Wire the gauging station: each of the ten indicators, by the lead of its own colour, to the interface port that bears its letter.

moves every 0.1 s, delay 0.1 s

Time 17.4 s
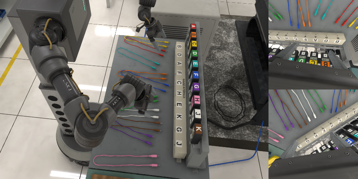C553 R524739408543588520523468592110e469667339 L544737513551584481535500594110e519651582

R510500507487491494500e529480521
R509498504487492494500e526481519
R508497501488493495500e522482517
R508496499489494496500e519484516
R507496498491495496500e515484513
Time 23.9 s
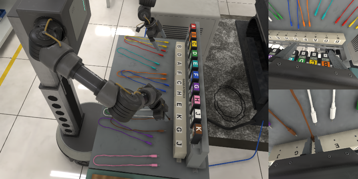C553 R549783412549587494512500599011e494682370 L544737513551584481535500594110e519651582

R502499500
R504498499
R509498498
R512499498
R514499498
R514499499
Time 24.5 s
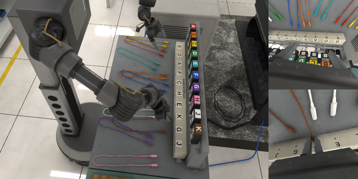C553 R551782411549587494512500599011e494682371 L544737513551584481535500594110e519651582

R516498498
R517498498
R516499498
hold
hold
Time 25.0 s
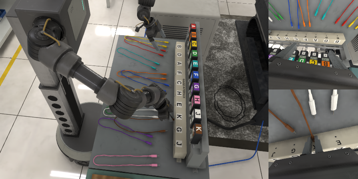C553 R555782411547588494511500599011e495682373 L543737513551584481535500594110e519651582

hold
hold
R506499499e500498499
R501499500501501497511e499497496
R500499500
R500498500500500498500
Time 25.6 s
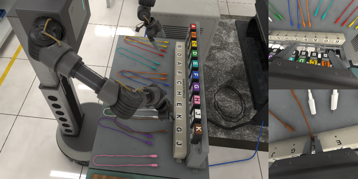C553 R555782411548588494512500599011e495681373 L543737513551584481535500594110e519651582

hold
hold
R499500500
hold
hold
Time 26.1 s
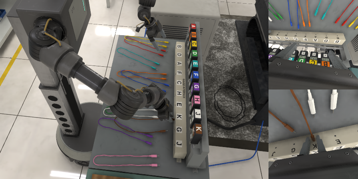C553 R554782411550587494511500599022e495681372 L543737513551584481535500594110e519651582

hold
hold
R496493501
R491486501
R484477497500498500500
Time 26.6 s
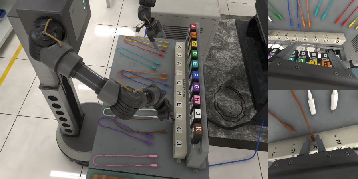C553 R554782411549587494511500599022e495681372 L544737513551584481535500594110e519651582

R476474492500496500500
R469478481500493500500
R464487473500490500500e473483458
R464495468500488500500e468486457
R469499470500488500500e467490462
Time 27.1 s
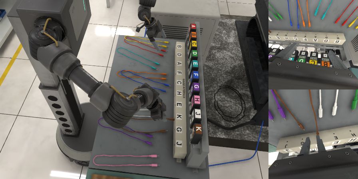C553 R542772405550587498503500600022e488673358 L544737513551584481535500594110e519651582

R477501477500491500500e473495472
R486500485500494500500e481497482
R492500493500496500500e490498491
R496500497e495498495
hold
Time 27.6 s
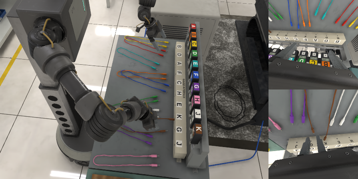C553 R532771396550587505490500600022e477670346 L544737513551584481535500594110e519651582

R499500499
R500500499
hold
hold
hold
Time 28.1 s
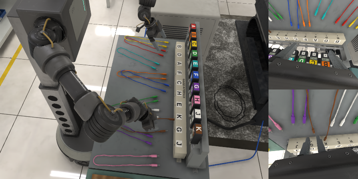C553 R532772395550587505489500599022e476670345 L544737513551584481535500594110e519651582

R503506501
R507513501
R512522502
R516528502
R517530502e511520518
R516528502e511518518
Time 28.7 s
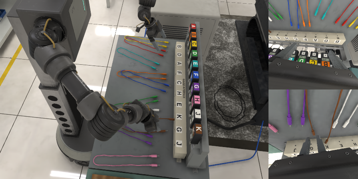C553 R536779396550587505489500599022e479675349 L544737513551584481535500594110e519651582

R513522502e508515515
R509516501e505512511
R504509501e503506506
hold
hold
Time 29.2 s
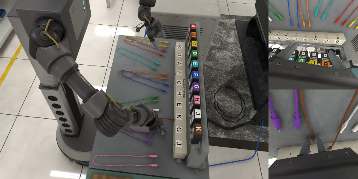C553 R542789396550587506489500599022e482682356 L544737513551584481535500594110e519651582

R500499500500501500478
hold
hold
hold
hold
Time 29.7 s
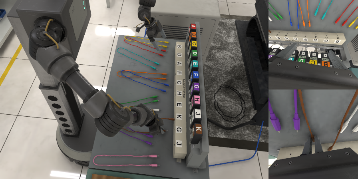C553 R542789396550587505490500599010e483682356 L544737513551584481535500594110e519651582

hold
R495492499
R490482498
R483467496
R480457494e486470475
R486451486500503500500e485466475
R497449477500506500500e486464478
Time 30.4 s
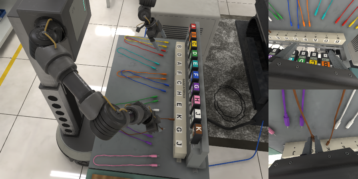C553 R537781395550587505490500599010e479675349 L544737513551584481535500594110e519651582

R510452468500509500500e489465483
R519454462500511500500
R525458461500512500500
R530461462500511500500
R537473471500508500500
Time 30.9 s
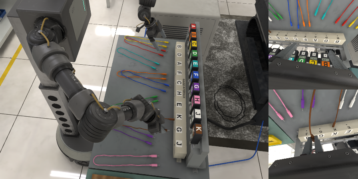C553 R540756381550586498504500600010e473659341 L544737513551584481535500594110e519651582

R543485481500505500500e518492513
R539495491e521496516
R528499496
R515500498
R507499499
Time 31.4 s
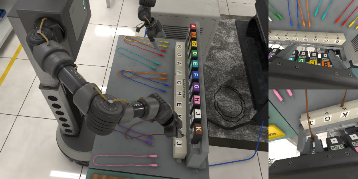C553 R557749372550587494512500599010e479655345 L544737513551584481535500594110e519651582

hold
hold
hold
hold
R506500500500500501500
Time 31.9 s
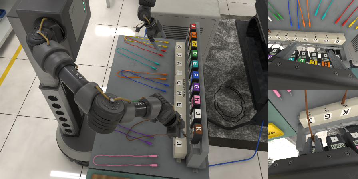C553 R559749371550586494512500599010e480655346 L544737513551584481535500594110e519651582

R510500499
R515500499
R516500498
R517499499
R517498498
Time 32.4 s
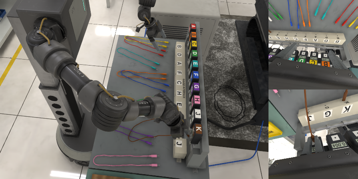C553 R563749371549587494512500599011e483656349 L544737513551584481535500594110e519651582

R516498498
hold
hold
R506499500
R502499501500500497511 L503502500
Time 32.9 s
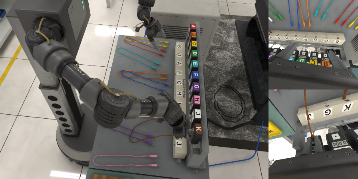C553 R565749371547588495511500599010e485656351 L543737513551584481535500594110e519651582

R500499500
L501501500
hold
hold
R498499499
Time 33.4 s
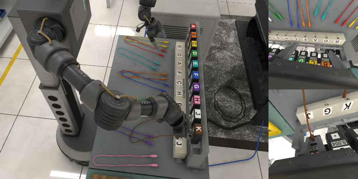C553 R565749371549587495511500599021e484656349 L544737513551584481535500594110e519651583

hold
hold
R501500501
hold
R497495501
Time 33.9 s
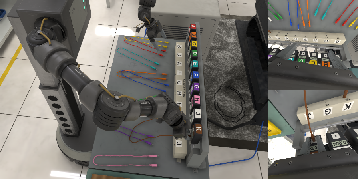C553 R565749371549587495511500599021e483656349 L544737513551584481535500594110e519651582

R491489501
R479486502e488488489
R463490504e479488480
R450499507500501500500e475493479
R443510511
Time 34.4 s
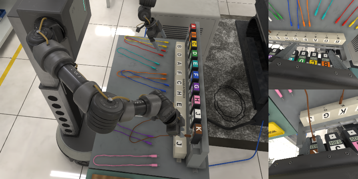C553 R555744372550587495511500599021e479653345 L544737513551584481535500594110e519651582

R446519517500503500500
R451529522500504500500
R457535525500506500500
R458538526500506501500e507525509
R460537526500506500500e510525511
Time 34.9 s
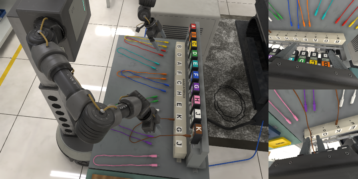C553 R531756381549586491518500598021e472659340 L544737513551584481535500594110e519651582

R461535525500505500500e505533512
R467530521500505500500e499536508
R476521515500504500500
R486512509
R493506505
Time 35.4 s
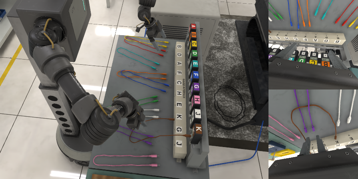C553 R516770391548587487526500597021e474673344 L544737513551584481535500594110e519651582

R497503502
hold
R499501500
hold
R500500500
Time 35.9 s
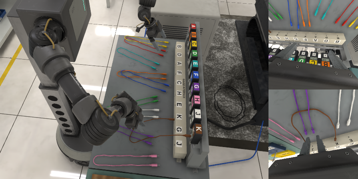C553 R515771392548587487526500597021e473675345 L544737513551584481535500594110e519651582

hold
hold
hold
R503506499500501500500
R508513498
R514522497500501500500
